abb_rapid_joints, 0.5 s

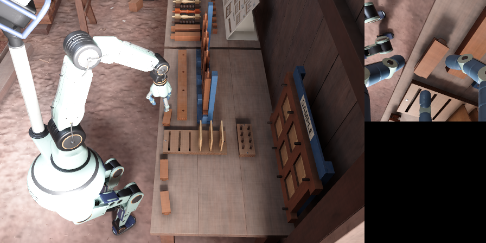R joints 5 9 114 1 45 38, 404 -41 107, 2 -1 -100, 72 -70 2, 63, tips 0 -39 147, 34 20 147, -34 20 146. Torso joints 164. Base. Camera -136 -850 1289, 37 46 -81, 77 -63 0
MoveAbsJ [5.5,8.8,113.7,1.0,45.2,38.1], vmax, fine, tool0;
g_MoveTo 62.7;
Set_thumb [0.0,-39.3,146.5];
Set_index [33.9,19.6,146.5];
Set_middle [-34.2,19.8,146.4];
Set_torso [164.0];
Set_base [0.0,0.0,0.0];

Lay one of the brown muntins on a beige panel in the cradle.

MoveAbsJ [8.0,15.2,111.6,2.4,41.8,35.7], vmax, fine, tool0;
g_MoveTo 62.6;
Set_thumb [0.0,-39.4,146.5];
Set_index [34.5,19.9,146.4];
Set_middle [-34.3,20.0,146.3];
